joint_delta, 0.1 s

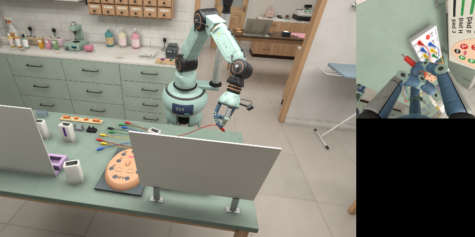R joints -30 27 87 -35 51 105, 558 207 215, 38 -23 -90, 48 -78 41, 12, tips 0 29 102, 6 3 142, -7 1 143. Torso joints 284. Base. Camera 1378 95 755, -84 -8 -54, -12 99 4

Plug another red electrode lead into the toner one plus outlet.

R497580432350514526497t500500500i489499494m511498494 B500500500
